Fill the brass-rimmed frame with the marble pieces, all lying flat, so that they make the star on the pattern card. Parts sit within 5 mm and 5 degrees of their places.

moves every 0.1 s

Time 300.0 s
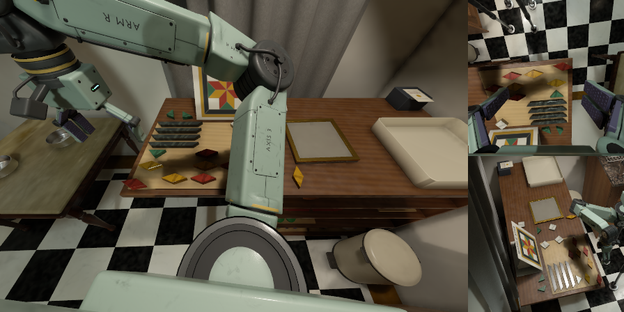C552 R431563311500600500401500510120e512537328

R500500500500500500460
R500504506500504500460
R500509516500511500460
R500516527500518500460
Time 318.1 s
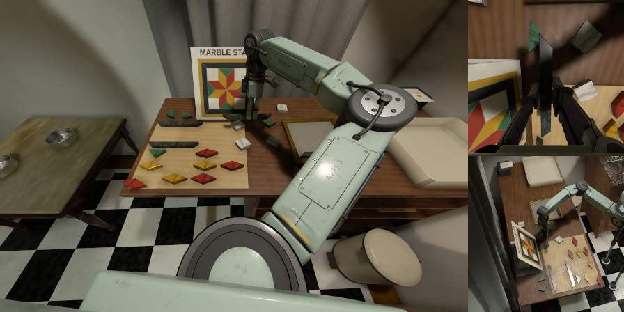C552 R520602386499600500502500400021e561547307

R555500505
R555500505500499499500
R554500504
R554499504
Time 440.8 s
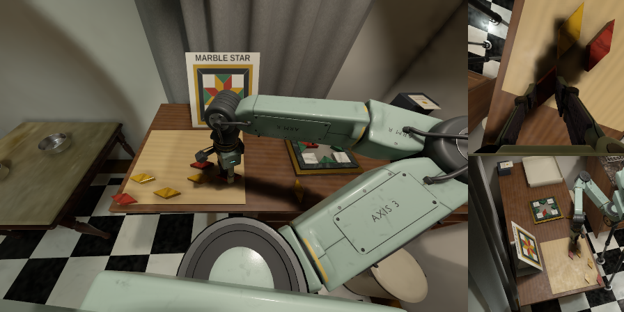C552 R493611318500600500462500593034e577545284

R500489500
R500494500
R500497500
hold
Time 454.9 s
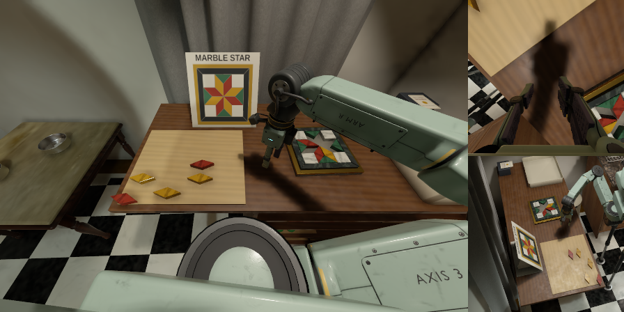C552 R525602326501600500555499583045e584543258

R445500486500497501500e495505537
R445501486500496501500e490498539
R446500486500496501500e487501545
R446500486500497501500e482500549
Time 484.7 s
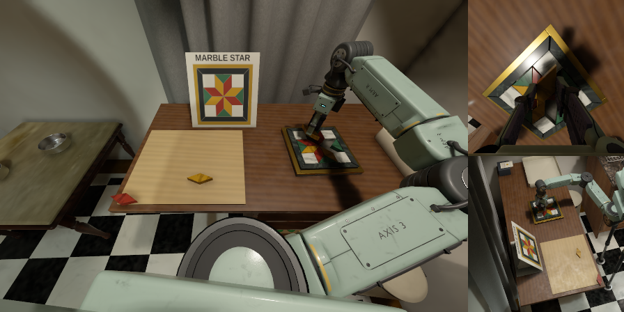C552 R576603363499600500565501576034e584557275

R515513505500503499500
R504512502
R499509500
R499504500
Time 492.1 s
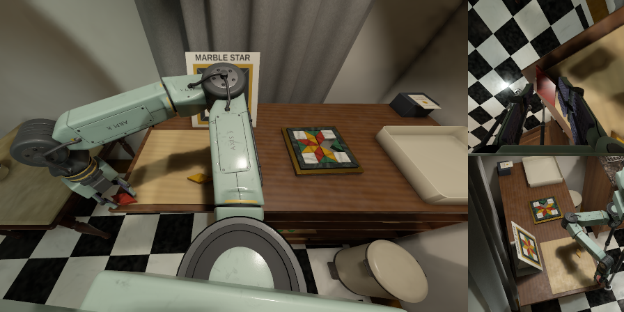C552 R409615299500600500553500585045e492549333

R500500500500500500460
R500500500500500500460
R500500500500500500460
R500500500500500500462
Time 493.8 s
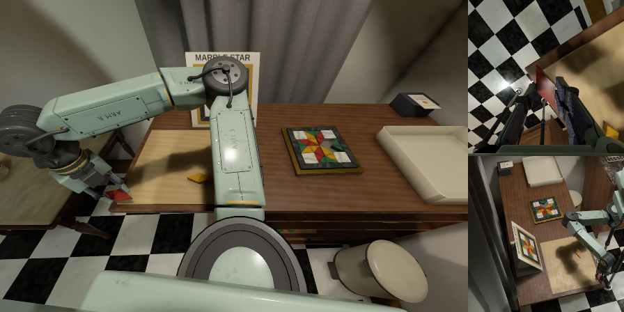C552 R409608299500600500553500585034e493545332

R515482504501501500500
R529482508
R541488511500501500500e544502500
R548494514499502500500e553506498
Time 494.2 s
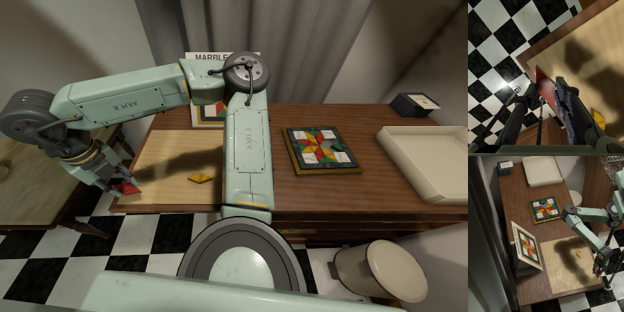C552 R420602302499600501554500584034e506543332

R551498514e555507494
R551500514500501499500e555509490
R552500514500501499500
R552500514499502499500
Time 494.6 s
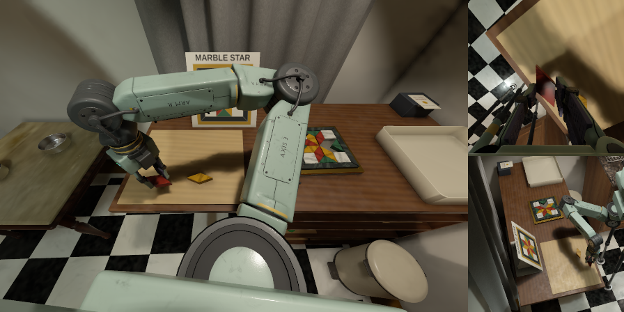C552 R443601308499600500556500583034e531547327

R551500514
R551501514500501499500
R553500514500502499500
R552500514e549508463
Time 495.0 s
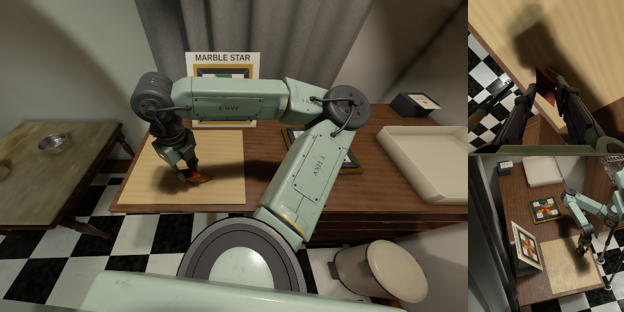C552 R465601314499600500558500581034e555554316

R551500514500501499500e544502458
R553500515500501499500e542503454
R552500514500502499500e538498450
R552500514e532500451
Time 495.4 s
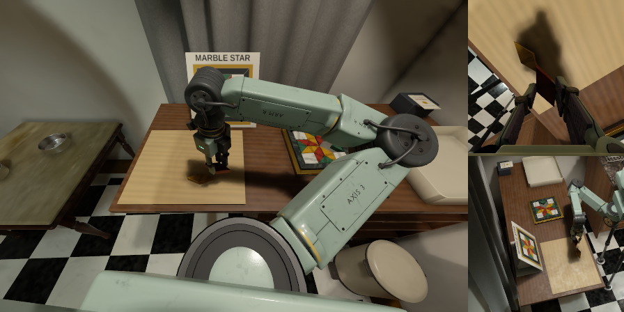C552 R487601320499600500560500580034e573555295

R551500514500501499500e526498452
R551500515500502499500e521496454
R551499514e517502460
R551499514500501499500e513499462
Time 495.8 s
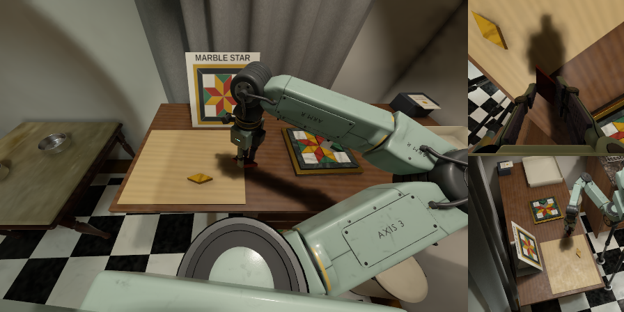C552 R510601326500600500561500579034e583556276

R551500515500502500500e509494463
R552500515e507499469
R552499514501501499500e506503474
R552500514500501499500e502492476
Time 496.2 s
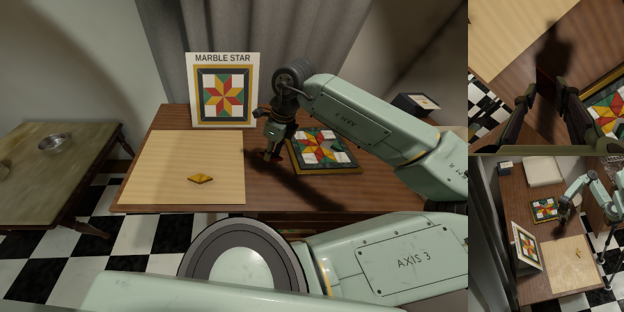C552 R532601332499600500563501578034e587556262

R551500515500502499500e501491480
R551499515e501498488
R552500514501502499500
R553500515
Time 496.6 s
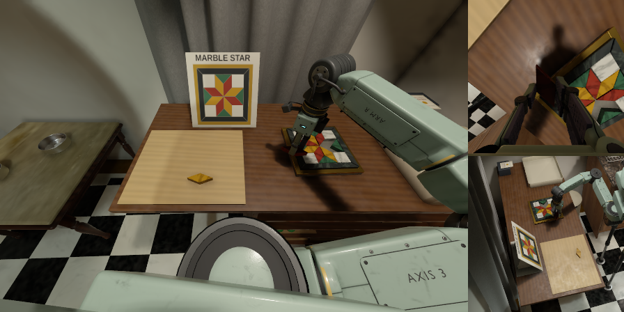C552 R555601338500600500565500576034e587554255

R550500515500501500500
R550500515500501500500
R550500515500502499500
R549500514
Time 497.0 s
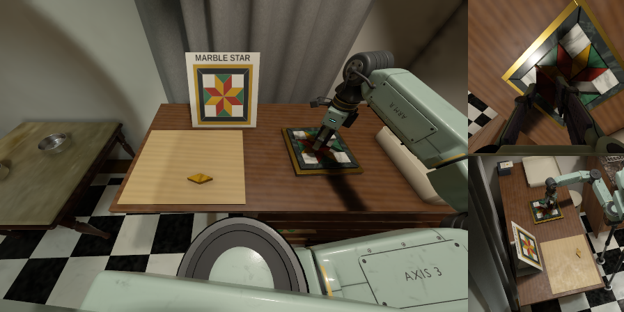C552 R577601344499600499567501575034e588557257

R547502514501501499500
R540507512501501499500
R529512510
R515514506500501499500
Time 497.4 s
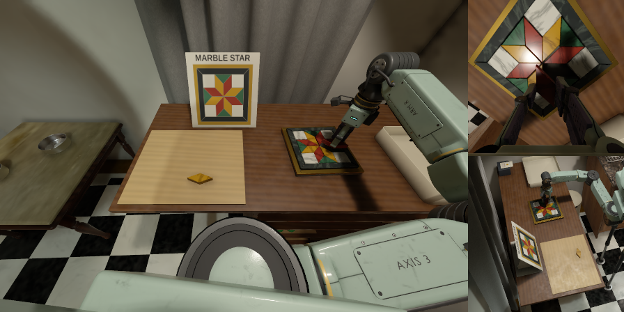C552 R595604349499600500568501574034e588559260

R503512503
R499508501
R499505501
hold
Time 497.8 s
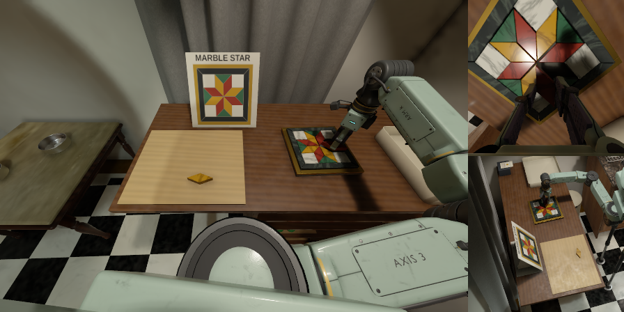C552 R596608350500600500568500573034e588560261

hold
hold
R500502500
R500505500
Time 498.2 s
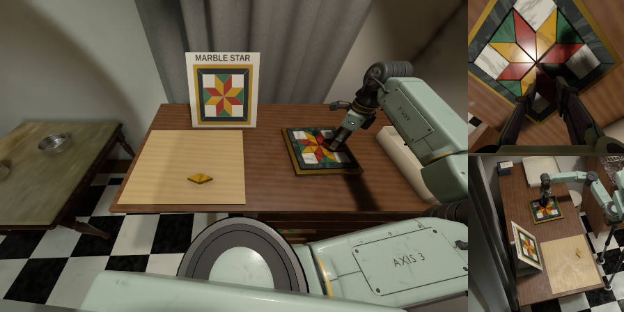C552 R596609350500600500568500573034e588561261

R500506500
R500506500
R500506500
R500506500
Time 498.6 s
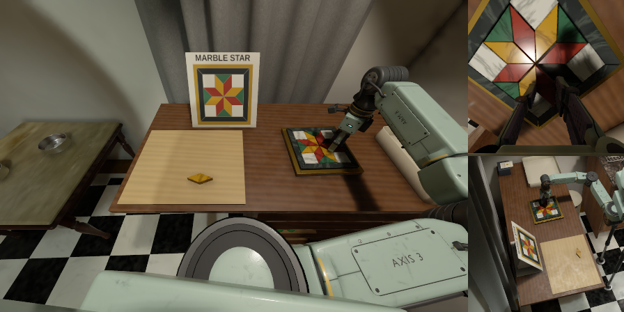C552 R596612350500600500568500573034e588562261

R500504500
R500502500
R500501500
hold
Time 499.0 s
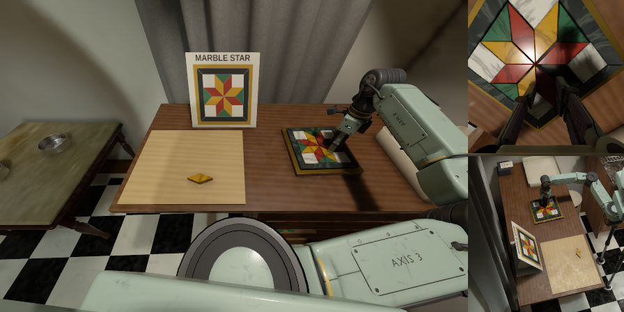C552 R596613350500600500568500573034e588563261

hold
hold
R500500500501500500514
R500500500500500500506
R500500500500500500500
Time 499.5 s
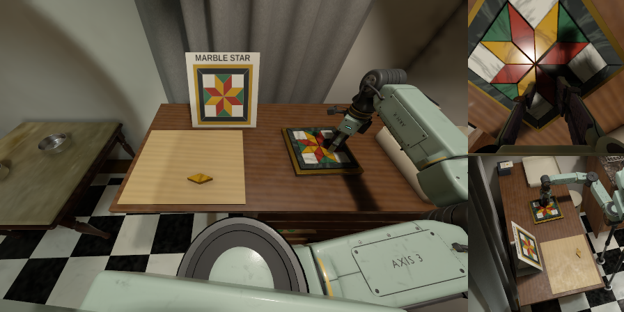C552 R596613350500600500568500573041e588563260

R500500500
R499494499500500500505
R495484498500499500500
R485477496500498500500
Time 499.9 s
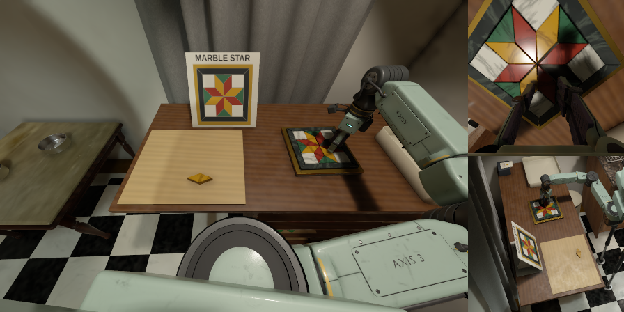C552 R595610349500600500568500574044e588561260

R471477493500497500500
R459483490500496500500
R453490488500496500500
R449495487499496501500
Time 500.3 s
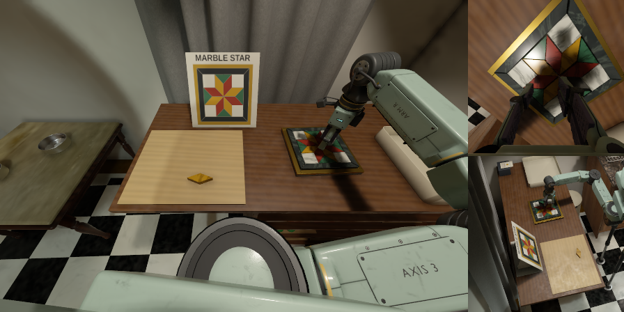C552 R579602346501600501564499577045e588557257

R449499487499496501500
R448500487500496501500
R448500487500497501500
R448500487499496501500
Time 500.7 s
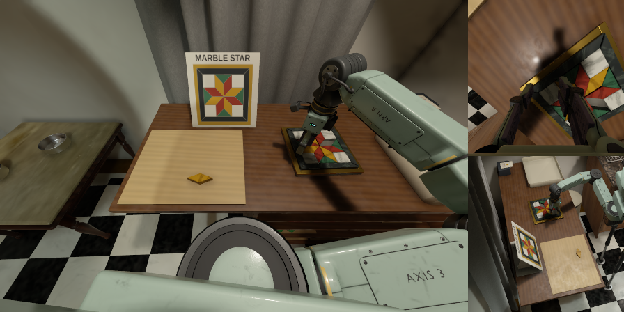C552 R557602340501600501559499580045e587555256

R447500487499496501500
R447501487500496501500
R447500487500496501500
R449500487500496501500
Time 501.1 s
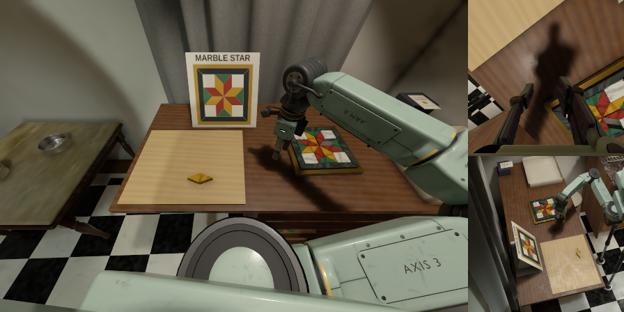C552 R534602334501600501554499584045e586552261

R447500487499496501500
R447500487499496501500
R448501487500496501500
R448501487500496501500
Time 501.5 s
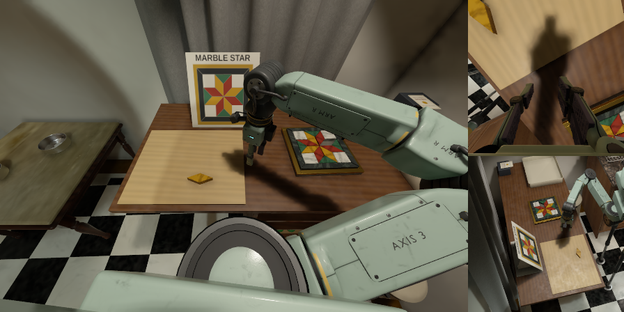C552 R512602329500600500549500587045e582547272

R447500487500496501500
R448500488500496501500e479491539
R449500488500496501500e478504546
R449500487500496501500e474504547
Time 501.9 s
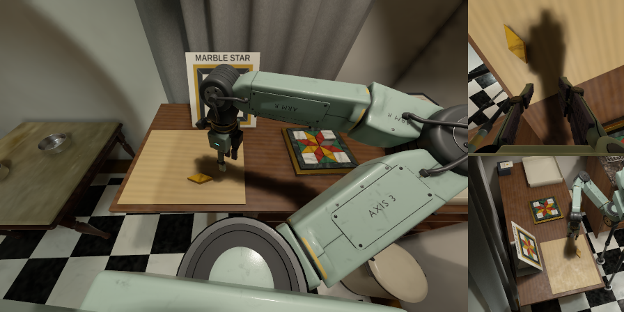C552 R490602323500600501544499590045e573544289

R450501487500496501500e468498544
R456504489500497500500e469506543
R464509492499498501500e473511536
R477512495499498501500e482508522
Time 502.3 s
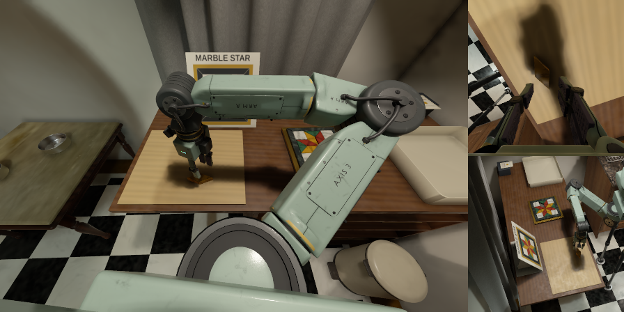C552 R471604318501600500540500592045e560545307

R490512497
R497510499
R500506501
R500503500
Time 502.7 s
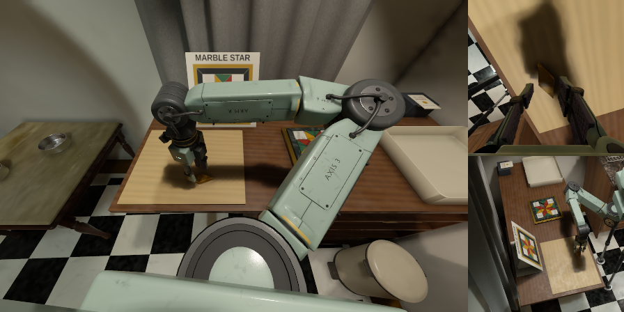C552 R468608318500600500539500592045e558547310

hold
hold
hold
R501507500
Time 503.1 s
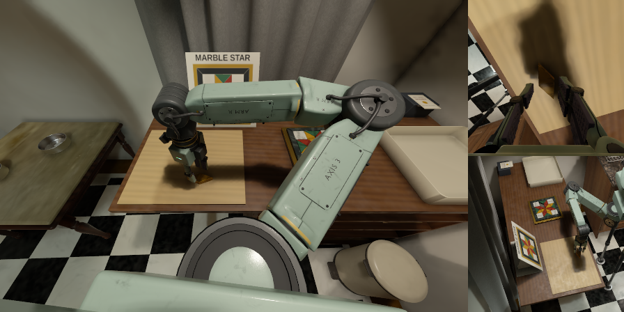C552 R468608318500600500539500592045e558547310

R501514500500499500500
R501516500
R500514500
R500509500
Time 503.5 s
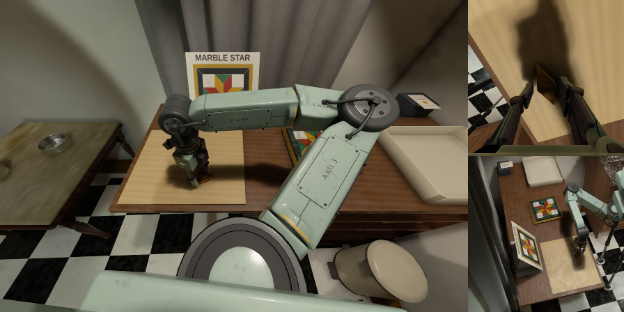C552 R468615318500600500538500593045e558549311

R500505500
hold
hold
R500500500500500500460
R500500500500500500460
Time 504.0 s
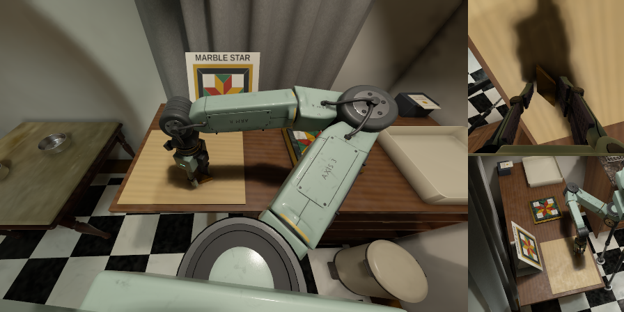C552 R468616318500600500538500593045e558550311

R500500500500500500460
R500500500500500500460
hold
hold
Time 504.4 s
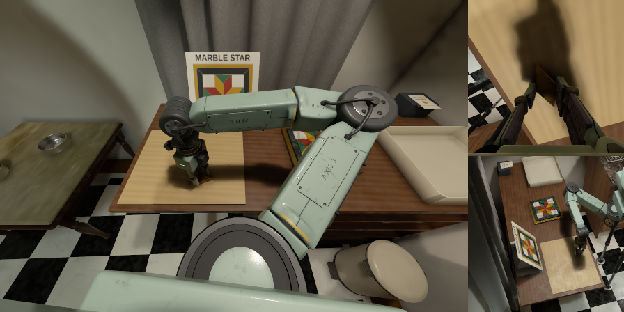C552 R468616318500600500538500593034e558550311

R500499500
R500494500
R500488500
R500485500
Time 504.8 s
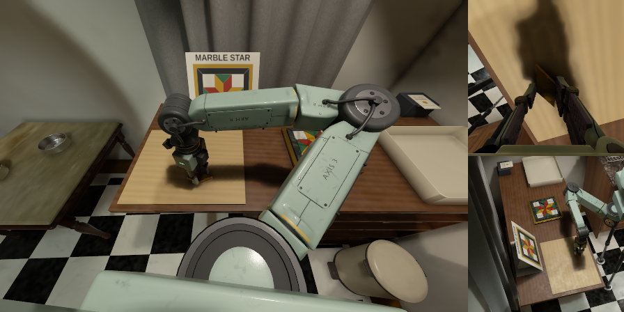C552 R468613318500600500538500593034e558549311

R500485500
R500489500
R500493500
hold
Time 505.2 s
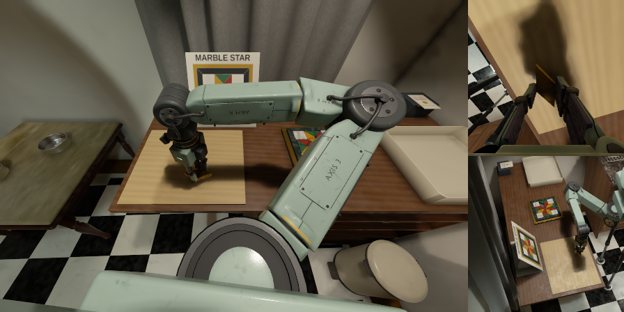C552 R468608318500600500538500593034e558547310

hold
hold
R506491502500499500500
R515482504500498500500
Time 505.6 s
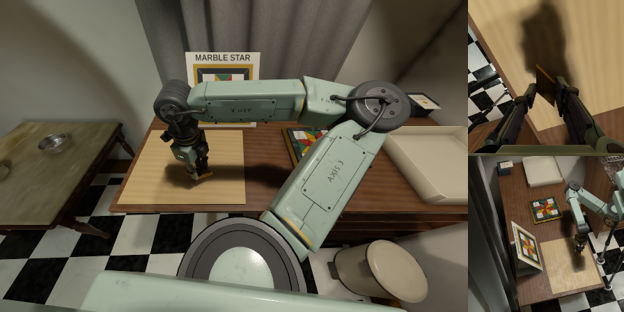C552 R470606318500600500537500593034e559546309

R528483509500497500500
R540488513500496500500
R546494515500495500500
R548498516500495499500
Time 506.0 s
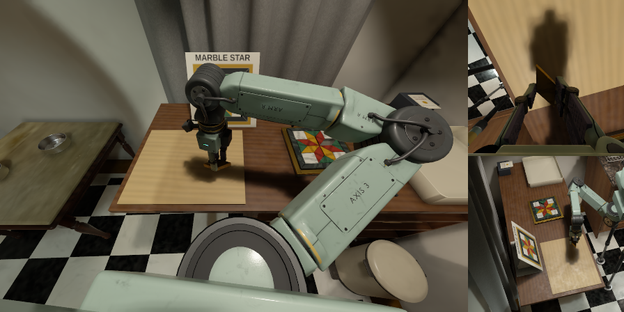C552 R487601324499600500531500595034e571551297

R550500517500495499500
R551500517500496499500e523503460
R552499517500496499500e519498460
R551499517500495499500e516504466
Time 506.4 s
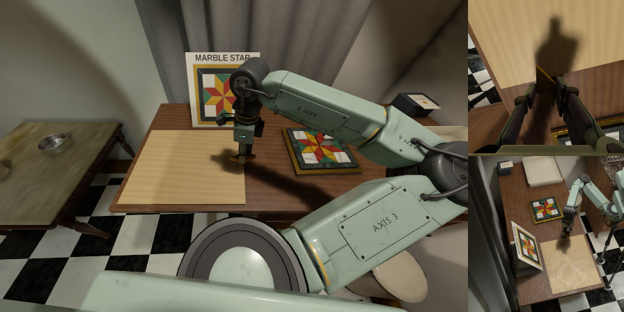C552 R509601331499600500525501597034e581555281

R550500517500495499500e512497467
R550500517501495499500e508494470
R551500516501495499500
R549500516500495500500e505499480
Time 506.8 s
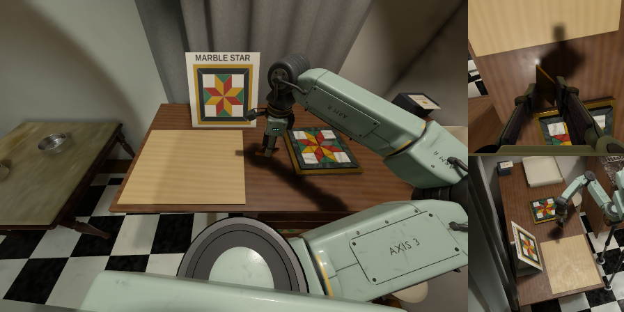C552 R531601338499600500517500599034e585556269

R551500517500495500500e502491481
R550499517501496499500
R551500517501496499500
R550500517500495499500
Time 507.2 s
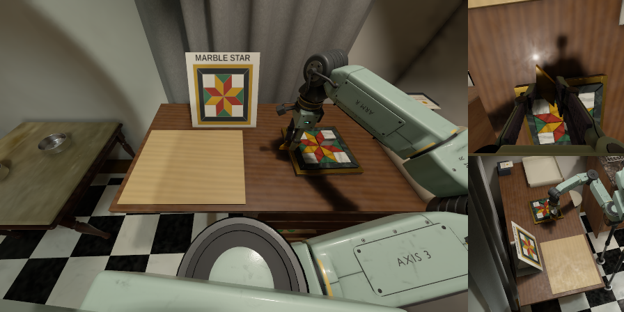C552 R553601345499600500511500599034e586555263

R549500517500495499500
R550500517500495499500
R549500517501495499500
R549500517501496499500
